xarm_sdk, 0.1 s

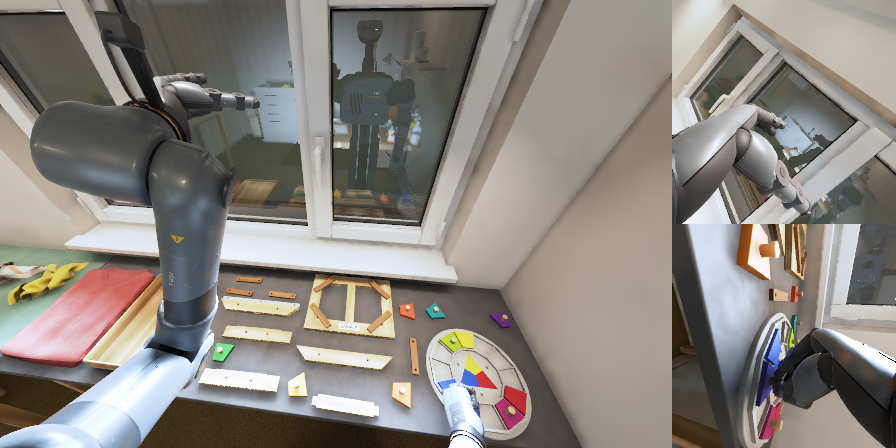R 291 -341 47, 17 -75 -64, 98 19 4, 3, tips 17 35 123, 24 54 124, 6 55 125, -13 42 59. L 543 184 705, 85 -52 -7, -52 -85 -10, 96, tips 17 13 122, 29 -106 123, 6 -107 125, -18 -107 121. Base. Camera 135 1 770, 78 0 -63, 1 -100 0
right.set_servo_cartesian([290.8, -341.5, 47.4, 176.8, 50.0, 98.6])
right.set_gripper_position(27)
right.move_thumb(17.1, 35.0, 123.0)
right.move_index(24.1, 53.6, 124.0)
right.move_middle(5.6, 55.4, 124.8)
right.move_ring(-13.4, 42.1, 58.7)
left.set_servo_cartesian([543.4, 184.1, 704.6, -127.7, -83.0, -83.6])
left.set_gripper_position(850)
left.move_thumb(16.9, 12.7, 121.9)
left.move_index(29.1, -106.1, 123.4)
left.move_middle(5.6, -107.0, 124.6)
left.move_ring(-18.0, -107.0, 121.0)
base.move(0.0, 0.0, 0.0)

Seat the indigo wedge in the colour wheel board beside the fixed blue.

right.set_servo_cartesian([290.8, -343.4, 47.8, 176.9, 49.8, 98.7])
right.set_gripper_position(45)
right.move_thumb(17.1, 33.5, 123.0)
right.move_index(24.1, 55.2, 124.1)
right.move_middle(5.6, 56.3, 124.8)
right.move_ring(-13.3, 41.3, 59.4)
left.set_servo_cartesian([543.7, 183.1, 704.7, -127.5, -83.0, -83.9])
